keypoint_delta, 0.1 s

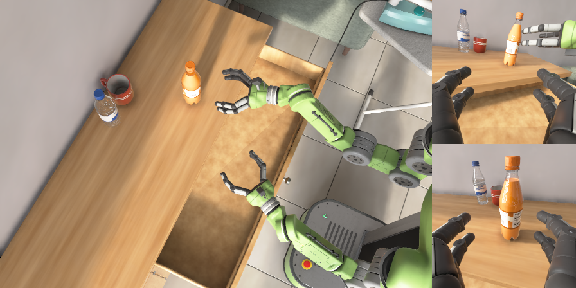R 56 1280 644, -95 24 21, 21 0 98, 100, tips 18 -58 147, 18 58 147, -18 58 147, -18 -58 147. L 107 1351 404, -59 4 81, 79 -16 59, 100, tips 18 58 146, 18 -58 147, -18 -58 147, -18 58 147. Camera 2359, 2 94 34, 100 -2 0

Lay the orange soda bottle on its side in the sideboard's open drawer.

R500514501500500495502500504t500499501i500500500m500500500r500500500 L500513500503499502496500497t500500501i500500500m500500500r500500500
